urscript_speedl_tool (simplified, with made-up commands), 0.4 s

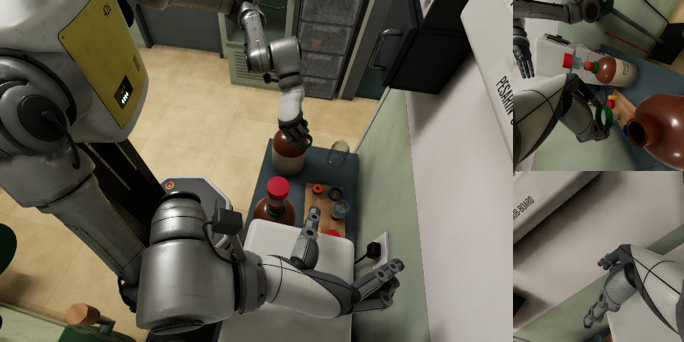R 126 346 105, 63 37 68, 73 3 -69, 104, tips 9 -10 133, 25 112 135, 7 113 135, -11 113 131. L 123 570 473, 51 84 -19, 36 -1 93, 30, tips 13 -17 134, 16 -78 135, 7 -48 68, -11 -46 60. Base. Camera 1474, -1 85 53, 100 2 0

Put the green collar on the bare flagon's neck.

right: speedl(in_tool([0.001, -0.002, 0.001, 0.00, 0.00, 0.00]), a=5)
right: rq_move(0)
right: set_thumb([0.000, 0.000, 0.000])
right: set_index([0.000, 0.000, 0.000])
right: set_middle([0.000, 0.000, 0.000])
right: set_ring([0.000, 0.000, 0.000])
left: speedl(in_tool([0.071, 0.124, -0.089, 0.13, -0.01, 0.20]), a=5)
left: rq_move(219)
left: set_thumb([-0.003, 0.000, 0.000])
left: set_index([0.000, 0.000, 0.000])
left: set_middle([0.000, 0.000, 0.000])
left: set_ring([0.000, 0.000, 0.000])
set_base([0.000, 0.000, 0.000])
